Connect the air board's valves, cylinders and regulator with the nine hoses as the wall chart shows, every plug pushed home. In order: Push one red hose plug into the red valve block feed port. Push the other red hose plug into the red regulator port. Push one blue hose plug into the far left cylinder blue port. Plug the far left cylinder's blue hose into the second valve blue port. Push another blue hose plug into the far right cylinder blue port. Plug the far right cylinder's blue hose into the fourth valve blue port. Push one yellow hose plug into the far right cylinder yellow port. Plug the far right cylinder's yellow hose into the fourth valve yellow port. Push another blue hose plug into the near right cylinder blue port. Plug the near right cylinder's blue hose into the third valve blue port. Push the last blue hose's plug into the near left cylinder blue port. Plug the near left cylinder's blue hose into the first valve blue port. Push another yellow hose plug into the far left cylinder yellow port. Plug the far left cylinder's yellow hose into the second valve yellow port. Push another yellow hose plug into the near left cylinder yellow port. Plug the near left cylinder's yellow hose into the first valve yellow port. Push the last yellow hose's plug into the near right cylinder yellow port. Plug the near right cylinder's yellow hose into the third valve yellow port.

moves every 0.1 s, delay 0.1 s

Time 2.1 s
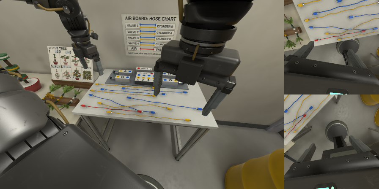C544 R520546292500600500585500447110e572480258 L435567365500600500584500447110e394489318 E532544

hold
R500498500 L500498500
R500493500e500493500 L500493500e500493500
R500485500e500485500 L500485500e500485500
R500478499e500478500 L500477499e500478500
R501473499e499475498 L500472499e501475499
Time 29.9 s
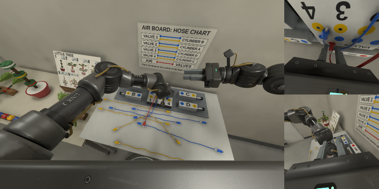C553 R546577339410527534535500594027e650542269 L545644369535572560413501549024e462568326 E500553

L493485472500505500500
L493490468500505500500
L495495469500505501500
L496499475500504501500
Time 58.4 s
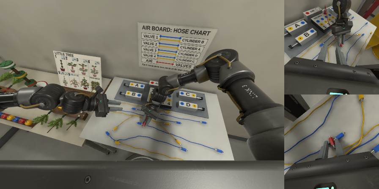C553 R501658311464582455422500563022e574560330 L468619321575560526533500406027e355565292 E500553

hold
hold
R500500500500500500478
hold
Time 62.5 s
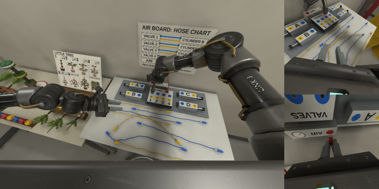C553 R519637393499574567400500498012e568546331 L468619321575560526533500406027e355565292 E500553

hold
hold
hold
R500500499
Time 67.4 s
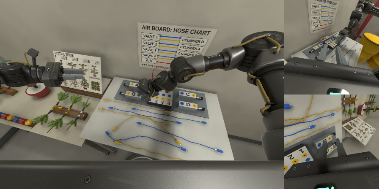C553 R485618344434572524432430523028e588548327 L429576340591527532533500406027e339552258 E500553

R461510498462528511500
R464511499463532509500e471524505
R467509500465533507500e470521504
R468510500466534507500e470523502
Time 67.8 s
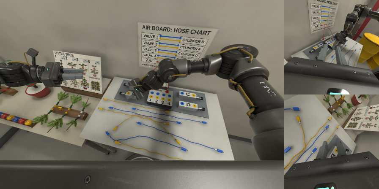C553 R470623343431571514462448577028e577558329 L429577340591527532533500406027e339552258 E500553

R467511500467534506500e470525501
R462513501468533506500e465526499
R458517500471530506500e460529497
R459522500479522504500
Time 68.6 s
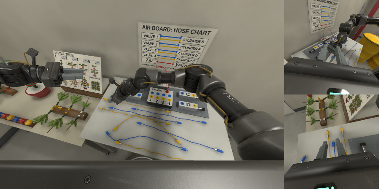C553 R444636343431571513521502598028e553575327 L430576340591527532533500406027e339552258 E500553

R499509500
R500504500
hold
hold
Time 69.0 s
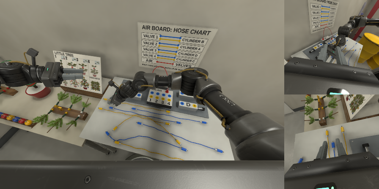C553 R443639344431571514521501598028e552577327 L429576340591527532533500406027e339552258 E500553

hold
R499509499500501500500
R497518499
R496528498501502500500e493517493
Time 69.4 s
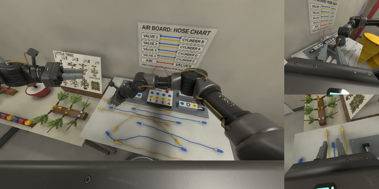C553 R443642343431571514522502598028e551579326 L429576340591527532533500406027e339552258 E500553

R495531499501503500500e492518492
R496532498
R497529499
R498522500
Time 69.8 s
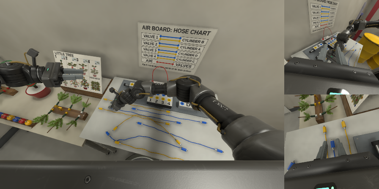C553 R441654343431571516524501597028e548586323 L429577340591527532533500406027e339552258 E500553

R499517500501500500500
R500510500
R500506499
R501503500
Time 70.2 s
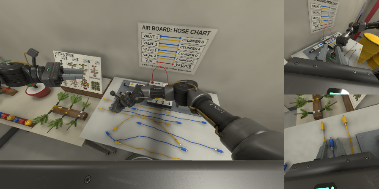C553 R441659343431570517524500597028e547590321 L429577340591527532533500406027e339552258 E500553

R501502500500500500472
hold
hold
hold
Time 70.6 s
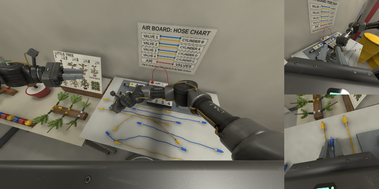C553 R440659343431570517524500597014e547590321 L429577340591527532533500406027e339552258 E500553

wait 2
R500492502
R497480503
R487464504502498499500e490474509
R476458506506494498500e478467508
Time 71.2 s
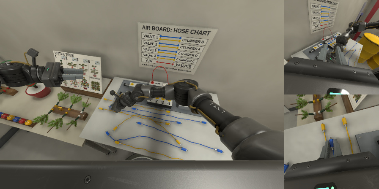C553 R440654343431570517524500597014e546586323 L429577340591527532533500406027e339552258 E500553

R458461510516487497500e457463503
R446470514525481496500
R446477518534479495500
R462479520539480494500
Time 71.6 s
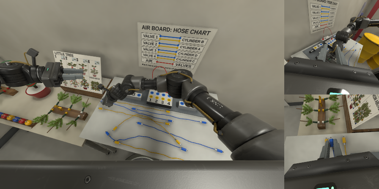C553 R423641348431569520505477597014e528573322 L429576340591527532533500406027e339552258 E500553

R499479516543484492500e496472504
R535477511545488489500e526470516
R559479506543492485500e537470519
R563481504540494480500e532475514
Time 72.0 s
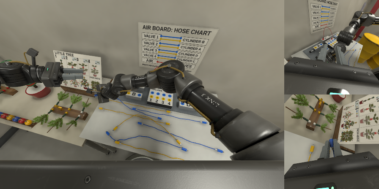C553 R426633353433560543481429568014e532562325 L430576340591527532533500406027e339552258 E500553

R562483503538495473500e521474510
R561485501534496468500e508473503
R562486501530496464500e498473500
R563487502525496461500e490480497
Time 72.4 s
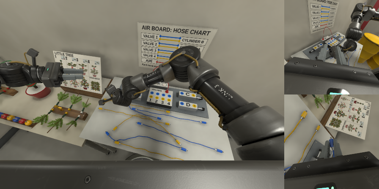C553 R449626354450555567448419528014e537551328 L429577340591527532533500406027e339552258 E500553

R564487505520496457500e480480494
R565488508515496455500e476474491
R566491515508498455500e478461489
R568495523501500456500e488460491
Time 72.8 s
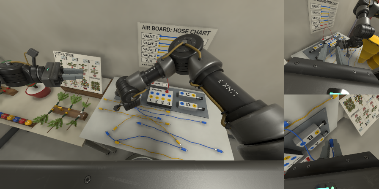C553 R473622355476558578411455505014e531541325 L429576340591527532533500406027e339552258 E500553

R559504537494504464500e503477498
R546514549489507474500e515499505
R531526556489509487500e518520509
R519532553492508496500e518536510
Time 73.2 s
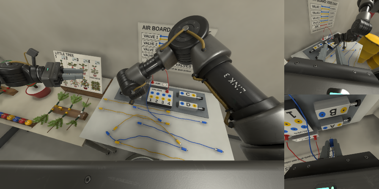C553 R494624370507568573401498512014e534537326 L429576340591527532533500406027e339552258 E500553

R510533539497505500500e514540507
R505531526e511540504
R502525514e509533503
R502520507
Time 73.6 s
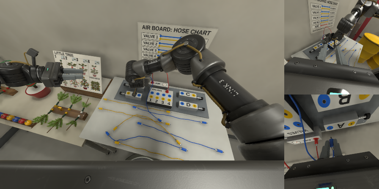C553 R498636384513571569402500518014e539552328 L429577340591527532533500406027e339552257 E500553

R501514503500500500500
R500509502
L500500500
R500501499
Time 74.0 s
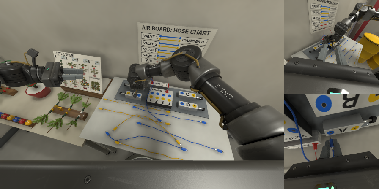C553 R498641386513571569402500518014e539556328 L429577340591527532533500406027e339552258 E500553

hold
hold
hold
R500501500
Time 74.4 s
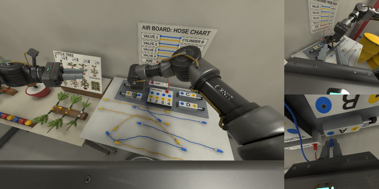C553 R498641386512571569402500518014e539556328 L429577340591527532533500406027e339552258 E500553

R499503499
R499505499
R500506499
R500506499
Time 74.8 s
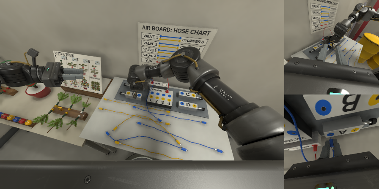C553 R498643386513571569402500518014e538557328 L429577340591527532533500406027e339552258 E500553

R500506500
R500505500e504510500
R500505500e506510501
R501506500e504510500
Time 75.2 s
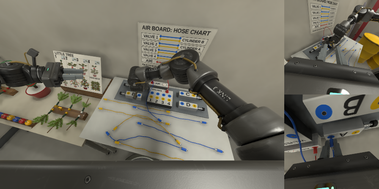C553 R498645386512571569402500518014e539560328 L429577340591527532533500406027e339552258 E500553

R501507500
R500508500
R500510500
R500511500
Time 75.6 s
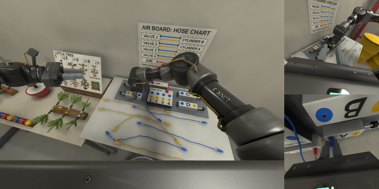C553 R498646386513570570402500518014e539562328 L429576340591527532533500406027e339552258 E500553

R501512500
R501511499
R500501501500500500500
R500501500498500500500
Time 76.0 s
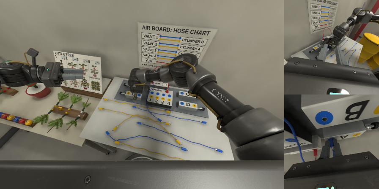C553 R498647387513569571402500518014e539563328 L429576340591527532533500406027e339552258 E500553

hold
hold
hold
hold
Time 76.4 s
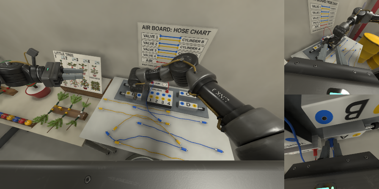C553 R498647386513570570402500518014e539562328 L429576340591527532533500406027e339552258 E500553

R501500498499500501500
R501499498
hold
hold
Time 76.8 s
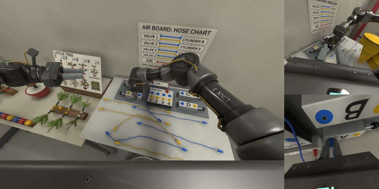C553 R498647386512571570402499518014e540562327 L429576340591527532533500406027e339552258 E500553

hold
R500499499500500500500
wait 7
R500500500500500500515
R500500500500500500511
hold
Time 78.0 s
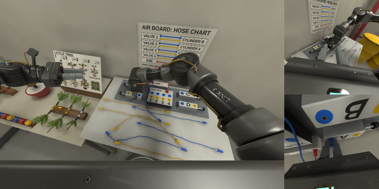C553 R498647386512571570402499518023e540562328 L429576340591527532533500406027e339552258 E500553

hold
R501498498 L502501500
R500489492 L507504499
R498479483 L515507497500501500500
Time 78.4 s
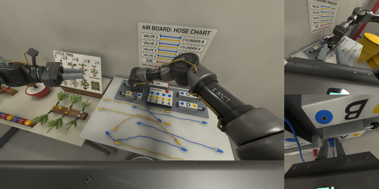C553 R498646385512571570402499518025e540561328 L430577340591527532533500406027e339552258 E500553

R495469472500498500500 L523512496500502501500
R492462463501493499500e501470503 L530516494499503502500
R488458454504481499500e505457503 L537520493499506503500
R486457446507470501500e513448502 L543523491499510505500
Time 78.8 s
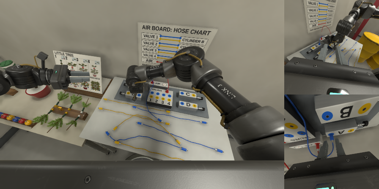C553 R495634374508570571401499512025e541550329 L439581338591529529530500405027e341554265 E500553

R489459441508465507500e534454503 L548526490499514507500
R496463441505468516503e558472506 L550527489498517509500
R507471450497482527500 L549527490498518510500
R516477461489495536500 L549527490499518510500
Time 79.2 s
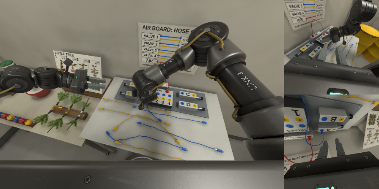C553 R492619352469562572406487470028e562538331 L457592335592538510511500401027e350556285 E500553

R522481470481503540500 L548527490500518509500
R526481475476506540500 L548527489501519509500e542499554
R528481479473506538500 L548527488501519510500
R527482480470506537500 L547527487502519510500
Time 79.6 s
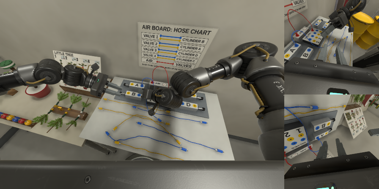C553 R499612340442556559424437484028e606558319 L475602330587548488486500401027e365557304 E500553

R528485481466505534500e572517449 L547528488502519510500
R529486483463505532500e559502452 L546528490503519509500
R530488485461507528500e548494457 L546528490504519509500
R531490486460510525500e539494460 L546528490504519509500
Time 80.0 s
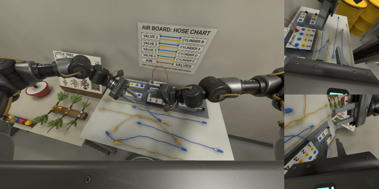C553 R510607334423548541458412524028e630561302 L494613326574559469461500408027e389557322 E500553

R531490488460513521500e533490464 L547527491505518508500
R531492489459516518500 L545527491504515507500
R531492490459518516500 L543527492504511505500
R530493491459520515500 L538527492503508504500
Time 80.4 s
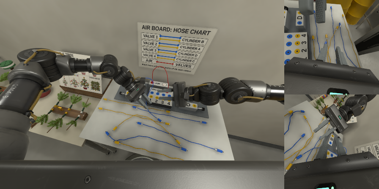C553 R522603329416545532491432572028e641558288 L511624322559568457441500419027e415557331 E500553

R531492491460521515500 L531526494
R532492491461520514500 L524523495501502501500
R534492490466517512500 L515520497
R534491490473514509500 L510518497
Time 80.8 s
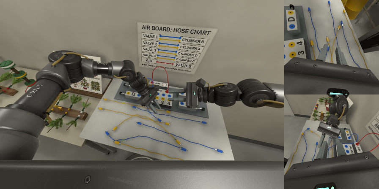C553 R535600325416544531524479595028e649555273 L523634320554571455436500423027e428563332 E500553

R528493492483509506500 L505514498
R521495494491505503500 L503511498
R513497497 L501507500
R508498498 L500505500
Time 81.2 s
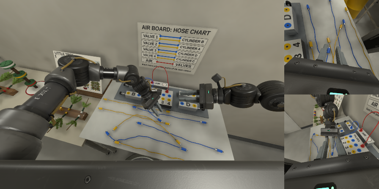C553 R545598322416544531535501594028e653553262 L525639319555571455437500423027e431566331 E500553

hold
hold
hold
L501508499e504501500
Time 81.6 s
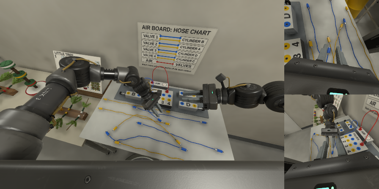C553 R547597322416545531535501594028e653553261 L525640319555571455437500423027e431566331 E500553

L502518499500501500500
L503527498500502500500
L503532498500502500500
L503531498
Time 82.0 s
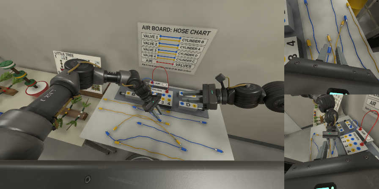C553 R547598322416545531535501594028e653553261 L526649318554571454435500424027e435571330 E500553

L502528499
L501522499
L501517499
L500511499
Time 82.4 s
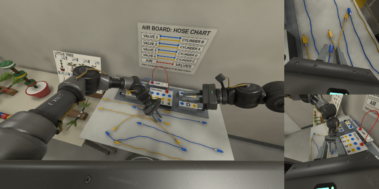C553 R547598322416545531535501594028e653553261 L527658318554571454435500424027e438577328 E500553

L500506501
hold
L500503501500500500472
hold
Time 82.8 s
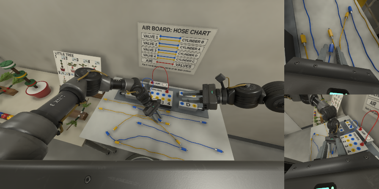C553 R547598322416545531535501594028e653553262 L527659318554570453435500424028e438578328 E500553

hold
L500503501
hold
hold
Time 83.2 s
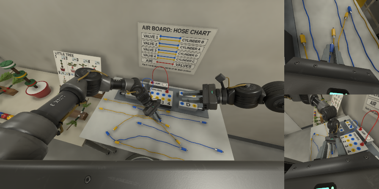C553 R547598322416545531535501594028e653553262 L527659318554570453434499425013e439578328 E500553

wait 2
L500492501
L500479502502501500500
L500462503507507495500
L499453503512515490500
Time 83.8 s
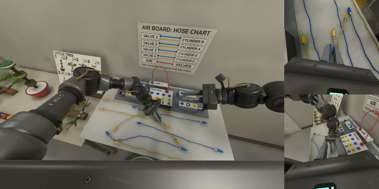C553 R547598322416545531535501594028e653553261 L527654318553571454434501425013e436573329 E500553

L498453504518523484500e490459508
L498460506523528479500
L499465508527528475500
L500465511530523472500
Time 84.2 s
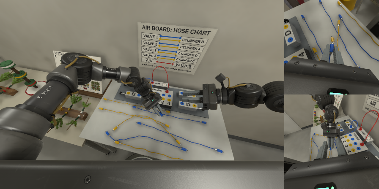C553 R547597322416545531535501594028e653553261 L526637320556570455419535453013e432559332 E500553

L500464514533515470500
L499463516537508470500
L498464519540502475500
L498466521543499481500e465489494
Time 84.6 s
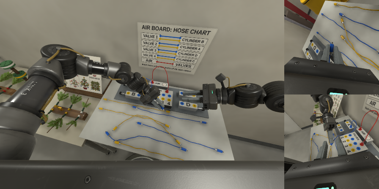C553 R547597322416545531535501594028e653553261 L527623326574562474435576494013e416554331 E500553

L498469524545497489500e477483496
L498472527547497496500e490481498
L498477531547496504500e505479501
L498484536546496511500e519475503
